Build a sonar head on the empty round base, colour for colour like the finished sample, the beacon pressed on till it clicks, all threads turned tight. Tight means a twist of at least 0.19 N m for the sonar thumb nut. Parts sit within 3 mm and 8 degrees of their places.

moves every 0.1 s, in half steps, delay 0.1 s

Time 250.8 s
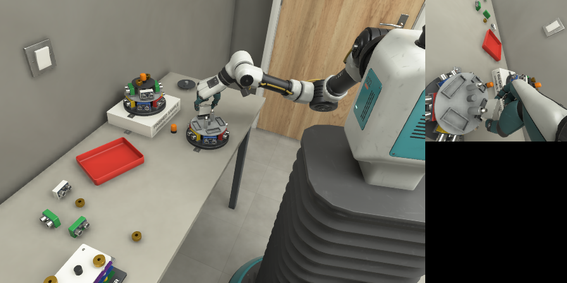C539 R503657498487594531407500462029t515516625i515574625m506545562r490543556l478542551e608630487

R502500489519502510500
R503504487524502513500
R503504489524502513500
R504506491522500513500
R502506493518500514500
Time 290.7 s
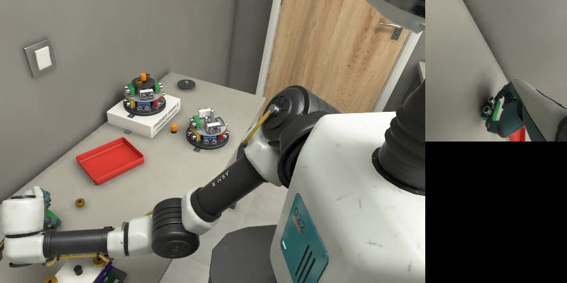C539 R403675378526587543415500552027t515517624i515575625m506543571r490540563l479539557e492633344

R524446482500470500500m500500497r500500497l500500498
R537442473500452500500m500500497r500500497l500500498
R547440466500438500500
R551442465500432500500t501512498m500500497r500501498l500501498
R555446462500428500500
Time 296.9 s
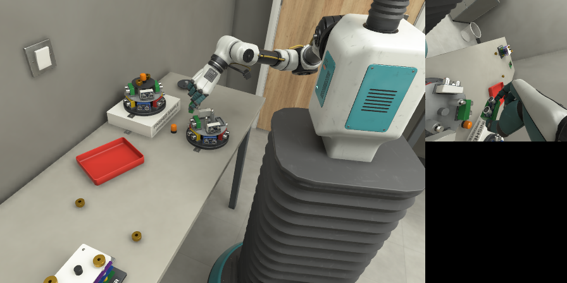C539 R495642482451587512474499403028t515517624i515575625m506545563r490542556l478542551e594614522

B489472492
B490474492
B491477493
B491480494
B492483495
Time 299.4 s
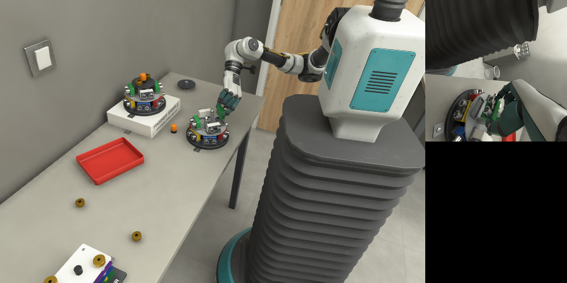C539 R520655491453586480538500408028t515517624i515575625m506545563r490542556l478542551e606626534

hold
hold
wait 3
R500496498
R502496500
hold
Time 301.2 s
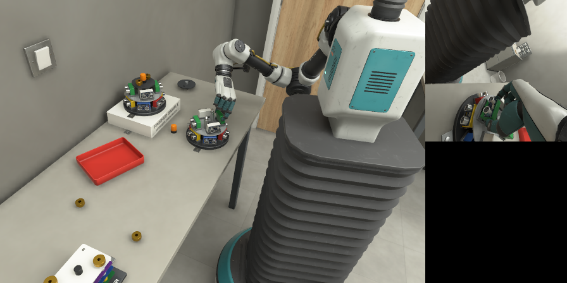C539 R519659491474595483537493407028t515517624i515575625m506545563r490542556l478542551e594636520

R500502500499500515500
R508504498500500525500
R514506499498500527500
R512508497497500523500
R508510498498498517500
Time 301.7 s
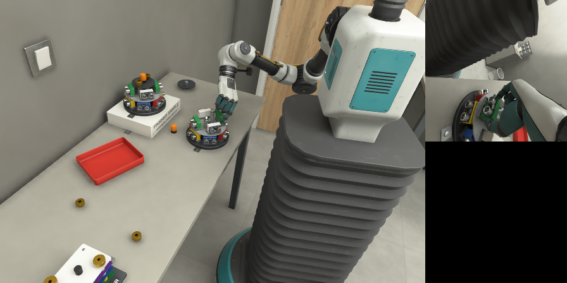C539 R519660491461591483537498407028t515517624i515575625m506545563r490542556l478542551e601633525

R504508499500496510500
hold
hold
hold
Rt500506499i501494499
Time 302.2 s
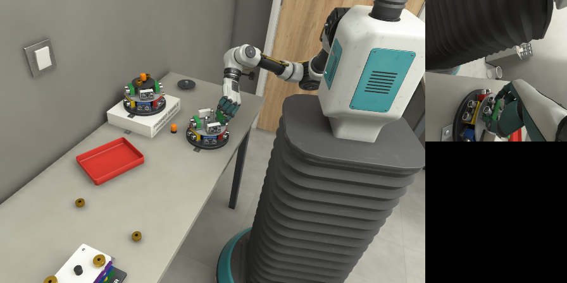C539 R520662491454587481539501408029t515516624i515575625m506545563r490542556l478542551e606631528

Rt500501500i500499500
Rt500498500i500502500
Rt500496500i500504500
Rt500494500i500506500m500499503r500499502l500499501
Rt500496500i500505500m500499507r500497503l500498504
Rm500498507r500499506l500499503
Rm500500506r500500504l501499506
R500488498t501500500m500500504r500499503
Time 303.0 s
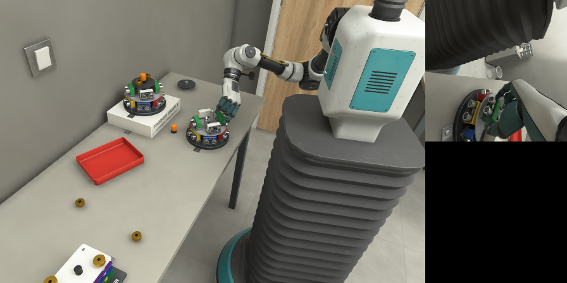C539 R520662492454587482539501408037t514511624i515582625m506544569r490540560l478540554e606631528

R498474499500502500500m500500503r500500502l501499504
R491458506500512500500m500500502r500500502
R485448516501528496500r500500502
R476446528502544491500r500500502
R466452539502558489500
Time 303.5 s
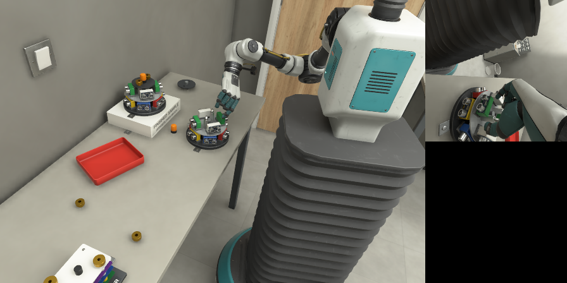C539 R518654494454588486530501405037t515511624i515582625m506543574r490540564l479539559e606625534

R460460549502566489500
R459468553499570488500
R458476557497572488500
R457482560495572489500
R458486564495572489500
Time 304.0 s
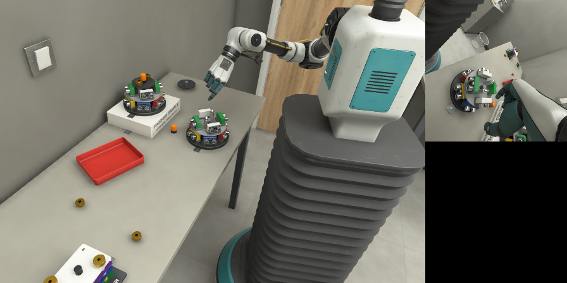C539 R509645508463592511473500404037t515511624i515582625m506544574r490540566l479539560e606616542

R459490568493574489500
R460494572491574490500
R461496575491572490500
R463498577492570492500
R464502579490572494500
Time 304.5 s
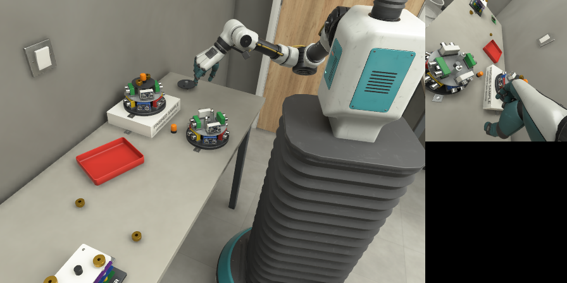C539 R499643527484596521420500440037t515511624i515582625m506544574r490540566l479539560e600622538

R465506583488572495500
R467508584489570497500
R467512584489570498500
R469516586490570500500
R470520590488568501500
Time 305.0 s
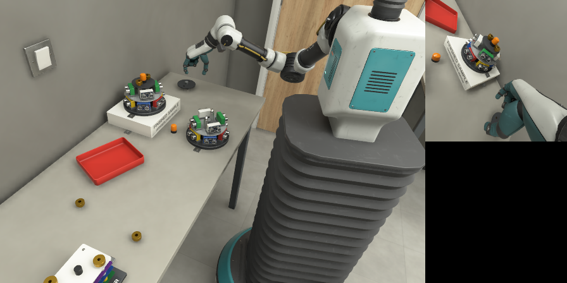C539 R490645548500599515400500499037t515511624i515582625m506544574r490540566l479539560e588626531

R473526591488568503500
R475534591491566504500
R476542588493564506500
R480550577493556506500
R484558562495544505500
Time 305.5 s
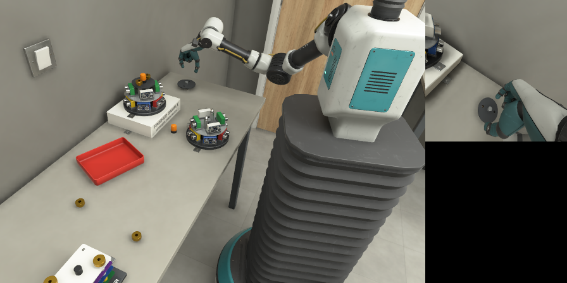C539 R483653572502600503417500555037t515511624i515582625m506544574r490540566l479539560e574626527

R491556539497530503500
R498550519500516502500
R501534506500506500500
R502516500
hold
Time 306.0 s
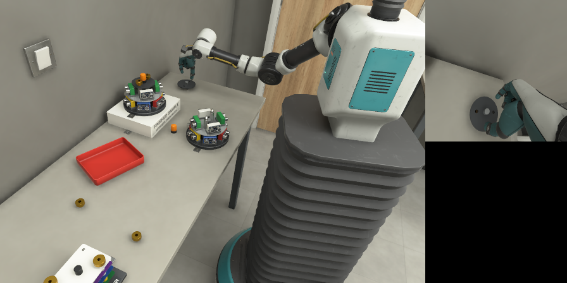C539 R480667582500600500432501574037t515511624i515582625m506544574r490540566l479539560e566625523

hold
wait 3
R503496497
hold
R503494497
hold
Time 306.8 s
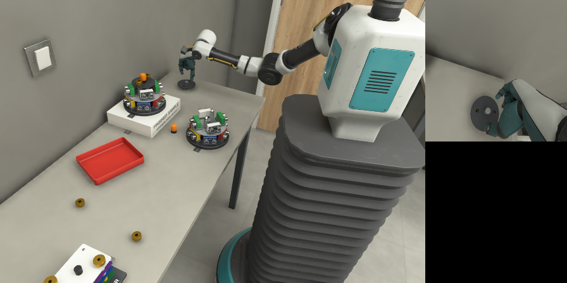C539 R480667582501600499432501574037t515511624i515582625m506544574r490540566l479539560e566625523

hold
hold
R502508501502502501500t500512500i501488500
R501520504
R500530502t500511500i500489500
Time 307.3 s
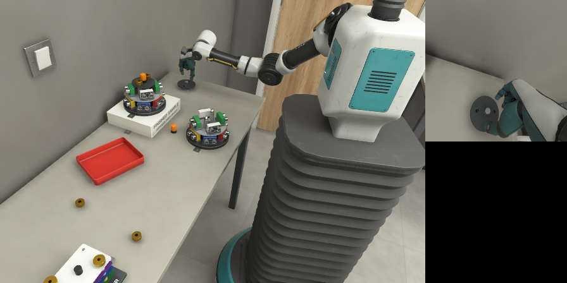C539 R480668582500600500433500574028t515516625i515576625m506544574r490540566l479539560e566625523

R500530500t500503500
R501526498t500503500
R503518497t500503499i500496499
Rt500500499i500499500
R503500497t500501500
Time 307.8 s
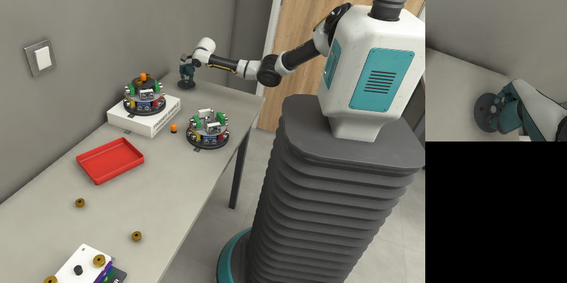C539 R480676583500600500433500574016t515525624i515568625m506544574r490540566l479539560e565626521

Ri500501500
Ri500501500
Ri500501500
Rt500505500i500496500
hold
Rt500505500i500496500
Rt500505500i500496500
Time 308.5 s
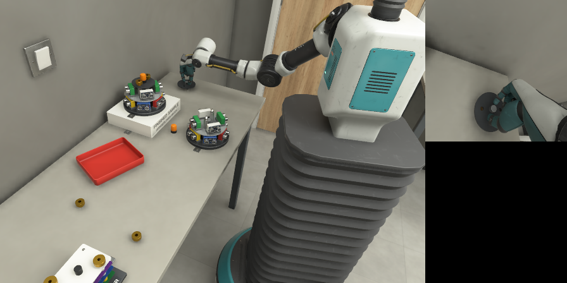C539 R480676583500600500433500574012t515528624i515565625m506544574r490540566l479539560e565626521

Ri500496500
Rt499505500i500495500
Rt500505500i501495500
Rt500505500i500499500
Rt500502499i500497499
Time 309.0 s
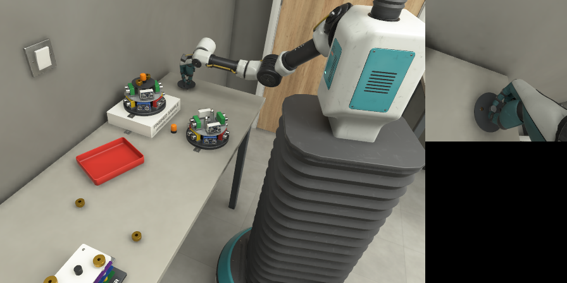C539 R480675583500600500433500574005t515533625i516561626m506544574r490540566l479539560e565626521

Rt501506498i501493498m500500498r500501499l500500498
R502492500m500500497r500500497
R502476501500498500500t500506498m500500497l501500497
R506454509500496500500m500500497r500500497
R513434518500492500500m500500497r500500497l501501498
R521418528500486500500
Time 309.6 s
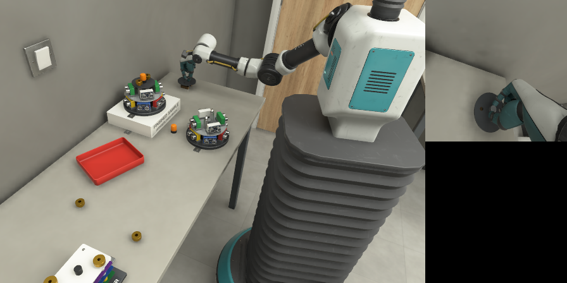C539 R481670584500600500431500573004t515533624i516560626m506544570r490540562l479539556e566625522

R526408537500482500500m500500497r500501498l500501498
R526406541500480500500
R524414537500482500500
R519430528500486500500
R513446519500490502500
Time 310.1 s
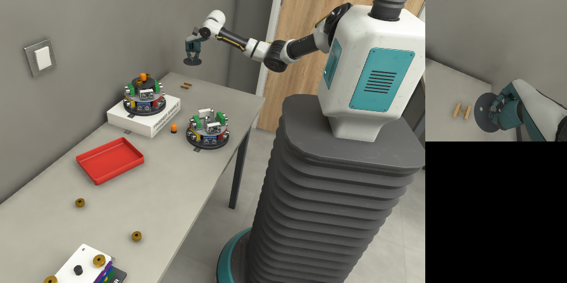C539 R487649594500600501421500561004t515533624i516560626m507544567r490541560l479540554e572617535

R509464512
R505480505500498500500
hold
hold
hold
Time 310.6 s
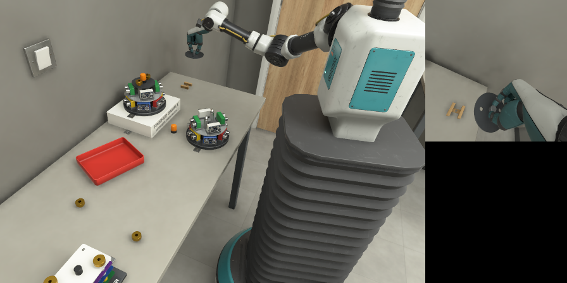C539 R488643596500600500419500559004t515533624i516560626m507544567r490541560l479540554e574613539

B500501500
B500506498
B500514496
B499523494
B499531492
B499538490
